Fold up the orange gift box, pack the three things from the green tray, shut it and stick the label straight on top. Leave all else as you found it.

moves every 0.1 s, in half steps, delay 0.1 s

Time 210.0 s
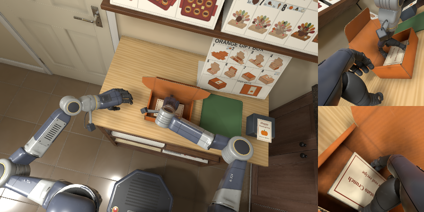C570 R531731328516599497521499598096t515487623i524606624m506606625r490540566l479539560e587671266 L476705322539590517417543465053t515487625i521419625m504419625r487419622l472416609e386680246

R502442496
R512428483502494502500e525464493
R526430473501488504500e547468480
R550456474503478506500e572484459
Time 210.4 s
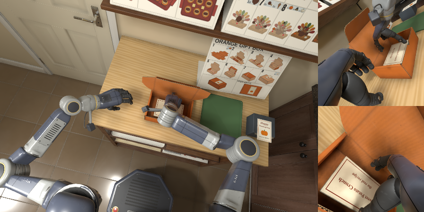C570 R532719326515599499518499598096t515487623i524606624m506606625r490540566l479539560e590666266 L476705322539590516417543465053t515487625i521419625m504419625r487419622l472416609e386680246

R571484481503470506500e591500437
R581496482503468508500e591510423
R579496482505466509500e586512412
R577496482505466509500e574508411
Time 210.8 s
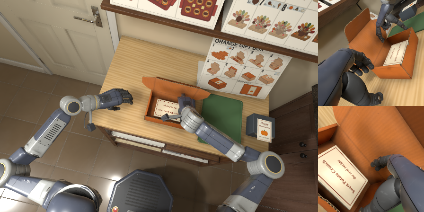C570 R547715322509599504496496600096t515487623i524606624m506606625r490540566l479539560e608665253 L476704322539590517417543465053t515487625i521419625m504419625r487419622l472416609e386680246

R577496480505466509500e565512406 L500500500500498502500
R579496482505466509500e552512408 L504508519500488502500
R581496484505468509500e539510416 L511518540501476504500
R586498491507470507500e528518425 L515524556501468508500
